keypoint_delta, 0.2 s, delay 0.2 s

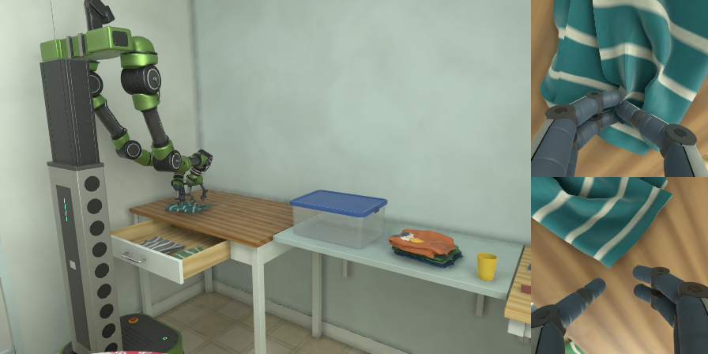R -386 531 2066, 8 98 19, 91 -15 39, 30, tips 0 -24 145, 12 23 146, -12 23 147. L -514 585 2190, 2 100 4, -15 4 -99, 0, tips 0 5 142, 12 -7 145, -12 -6 144. Base. Camera 1400, 0 20 98, 100 2 0

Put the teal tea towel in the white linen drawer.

R500500500504500502496501499t500500500i500499500m500500500 L498496504500500502501500502t500483491i500515493m500514493 B500500500
